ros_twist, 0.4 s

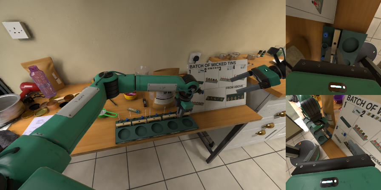R 697 -265 233, 3 77 -64, 100 -4 0, 100. L 620 -45 35, 0 0 -100, -87 -49 0, 15. Base. Head 18 38. Camera 138 25 520, 75 24 -62, 31 -95 0

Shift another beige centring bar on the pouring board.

right_twist: {linear: {x: -0.001, y: 0.001, z: 0.001}, angular: {x: 0.00, y: 0.00, z: 0.00}}
right_gripper: {position: 0.100}
left_twist: {linear: {x: 0.000, y: -0.003, z: -0.002}, angular: {x: 0.00, y: 0.00, z: 0.00}}
left_gripper: {position: 0.030}
cmd_vel: {linear: {x: 0.000, y: 0.000}, angular: {z: 0.000}}
head: {pan: 0.00, tilt: 0.00}
